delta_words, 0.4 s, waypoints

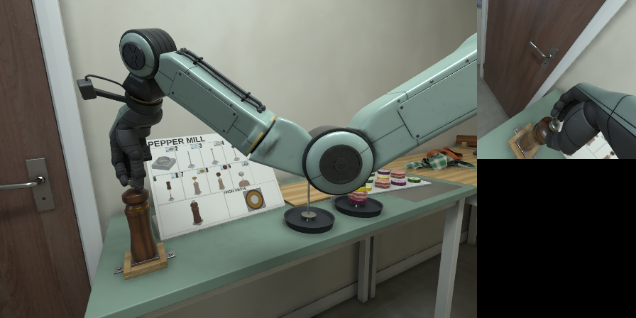R -235 122 484, 1 100 0, -67 0 74, 34, tips 19 29 149, 31 83 150, 8 83 150, -13 48 79. Base. Camera 325, -1 19 98, 100 6 0

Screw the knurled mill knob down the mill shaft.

R away 2 tipnear 1 ccw 41 open 1t500500500i500501500m500500500r500500500
